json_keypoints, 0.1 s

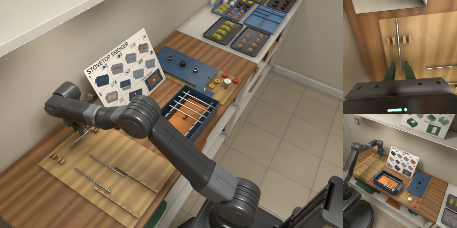R 770 37 61, -1 0 -100, -100 0 1, 24. Base. Camera 95 477 1036, 31 -58 -75, -84 -54 7
{"arm": {"points": [771.2, 37.1, 180.6, 792.3, 36.8, 60.5, 748.4, 37.0, 60.8]}, "base": [0.0, 0.0, 0.000]}

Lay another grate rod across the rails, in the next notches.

{"arm": {"points": [770.0, 38.1, 173.8, 791.7, 36.9, 53.8, 747.8, 37.5, 53.8]}, "base": [0.1, 0.1, 0.000]}
